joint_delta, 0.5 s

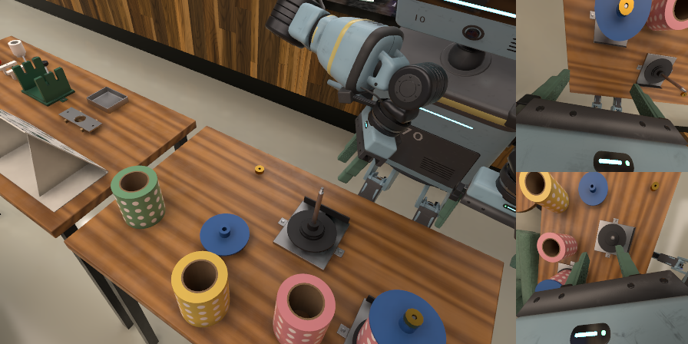R joints 150 16 -99 98 -70 102 -42, 449 -83 308, 18 -31 -93, -87 -50 -1, 49. L joints 147 36 -98 97 -62 98 -119, 467 173 317, 0 0 -100, 0 -100 0, 110. Torso joints 430. Base. Camera 948 73 793, -56 -42 -72, -62 78 3

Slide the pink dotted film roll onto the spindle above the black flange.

R394447485258467440335500
